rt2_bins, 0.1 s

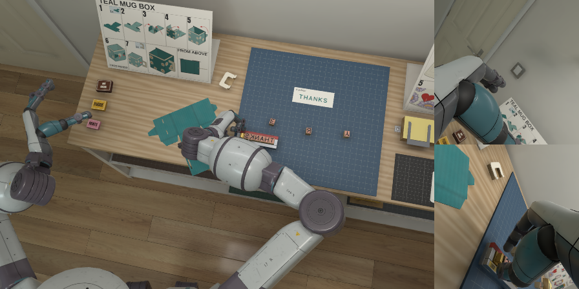R 729 -352 54, -14 -57 -81, 96 -27 2, 11, tips 21 36 153, 23 80 155, 9 54 86. L 712 115 459, 75 -59 -30, -63 -78 -5, 119, tips 21 13 152, 30 -130 154, 6 -130 154. Base. Camera 303 -375 1483, 26 7 -96, 0 -100 -8

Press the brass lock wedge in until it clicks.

0 125 129 131 128 128 128 230 128 128 128 128 128 128 128 128 130 128 128 128 128 128 128 0 128 128 128 128 128 128 128 128 128 128 128 128
